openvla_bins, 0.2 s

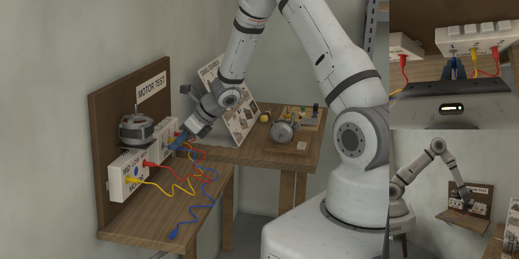R -56 44 1397, -62 65 44, 31 -31 90, 11. Base. Camera 619, -1 -94 -33

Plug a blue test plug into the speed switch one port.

124 127 129 128 128 128 0 128 128 128
